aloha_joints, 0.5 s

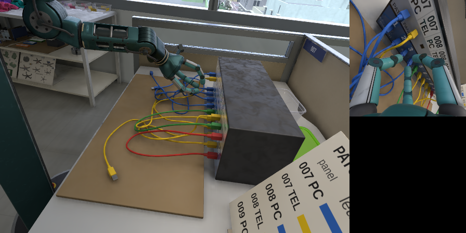R joints 27 -10 95 33 -49 44, 461 -183 97, 62 -57 -54, -39 -82 42, 25, tips 0 -22 152, 18 10 152, -18 10 152. Torso joints 762. Base. Camera -40 -687 442, 52 64 -57, 81 -59 7
[0.475, -0.166, 1.664, 0.575, -0.856, 0.772, 0.17, 0.000, -0.022, 0.152, 0.018, 0.010, 0.152, -0.018, 0.010, 0.152, 0.762, 0.000, 0.000, 0.000]

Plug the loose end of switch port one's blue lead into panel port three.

[0.473, -0.174, 1.696, 0.562, -0.874, 0.791, 0.17, 0.000, -0.021, 0.152, 0.018, 0.010, 0.152, -0.018, 0.010, 0.152, 0.762, 0.000, 0.000, 0.000]
